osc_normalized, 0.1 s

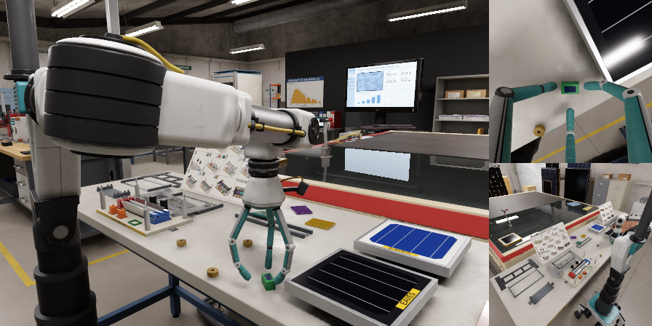R 312 -439 33, 0 0 -100, -80 -59 0, 55, tips 0 -34 200, 29 17 200, -30 17 200. Base. Camera -93 -925 374, 59 79 -18, 80 -60 -2

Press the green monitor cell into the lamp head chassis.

[0.001, 0.001, -0.012, 0.000, 0.000, 0.000, 0.37, 0.000, 0.000, 0.000, 0.000, 0.000, 0.000, 0.000, 0.000, 0.000, 0.000, 0.000, 0.000]
